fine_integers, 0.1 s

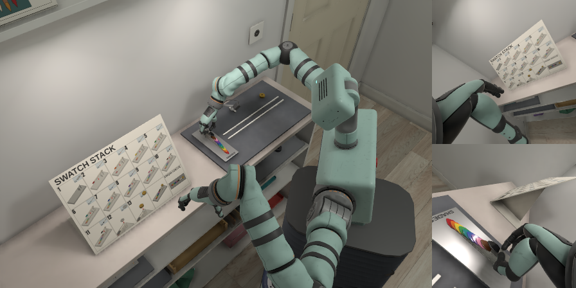R 569 -156 61, -3 2 -100, 54 84 0, 1, tips 15 29 90, 15 47 91, 6 37 57. L 420 356 329, 0 0 -100, -100 0 0, 81, tips 13 10 103, 18 -89 104, 3 -90 105. Base. Camera 235 859 1184, 19 -64 -75, -96 -29 0
56861,-15610,6108,-8690,-29822,-106,69,1452,2872,9011,1546,4744,9120,561,3658,5743,42034,35636,32902,22204,-22200,1,8060,1268,1033,10331,1783,-8903,10426,347,-8952,10525,0,0,0

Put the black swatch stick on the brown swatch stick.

56864,-15614,6146,-8689,-29824,-105,30,1465,3049,8941,1565,4628,9062,556,3658,5733,42016,35616,32914,22208,-22204,-17,8060,1268,1033,10331,1783,-8903,10426,347,-8952,10525,-5,-3,-4
